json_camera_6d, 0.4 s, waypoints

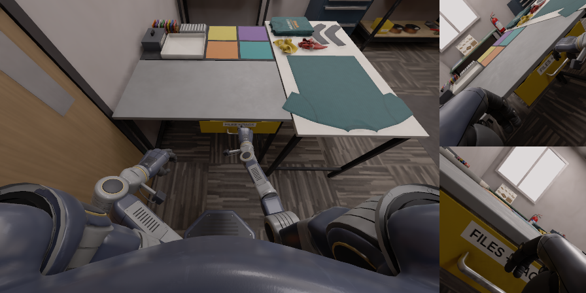R 118 -70 879, 1 -9 100, 0 -100 -9, 34, tips 16 22 124, 24 71 125, 7 71 125, -10 40 66, -22 39 60. L -191 71 580, 9 27 96, -34 91 -23, 27, tips 15 -26 124, 23 -68 126, 6 -68 126, -10 -40 66, -22 -39 60. Base. Head 0 60. Camera 1431, 0 -50 -87
{"right": {"position": [0.118, -0.070, 0.879], "rotation": [-1.000, -0.003, 0.006, 0.002, -0.996, -0.089], "gripper": 0.034, "thumb": [0.016, 0.022, 0.124], "index": [0.024, 0.071, 0.125], "middle": [0.007, 0.071, 0.125], "ring": [-0.010, 0.040, 0.066], "little": [-0.022, 0.039, 0.060]}, "left": {"position": [-0.191, 0.071, 0.580], "rotation": [0.938, 0.303, -0.169, -0.337, 0.914, -0.228], "gripper": 0.027, "thumb": [0.015, -0.026, 0.124], "index": [0.023, -0.068, 0.126], "middle": [0.006, -0.068, 0.126], "ring": [-0.010, -0.040, 0.066], "little": [-0.022, -0.039, 0.060]}, "base": [0.000, 0.000, 0.000], "head": [0.002, 1.048]}

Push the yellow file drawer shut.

{"right": {"position": [0.146, -0.016, 0.778], "rotation": [-0.994, 0.097, -0.051, -0.097, -0.995, -0.007], "gripper": 0.034, "thumb": [0.015, 0.022, 0.124], "index": [0.023, 0.071, 0.125], "middle": [0.007, 0.071, 0.125], "ring": [-0.010, 0.041, 0.065], "little": [-0.021, 0.039, 0.060]}, "left": {"position": [-0.190, 0.071, 0.580], "rotation": [0.938, 0.304, -0.169, -0.337, 0.914, -0.227], "gripper": 0.027, "thumb": [0.015, -0.026, 0.124], "index": [0.023, -0.068, 0.126], "middle": [0.006, -0.068, 0.126], "ring": [-0.010, -0.040, 0.066], "little": [-0.021, -0.039, 0.060]}, "base": [0.000, 0.000, 0.000], "head": [0.004, 1.047]}
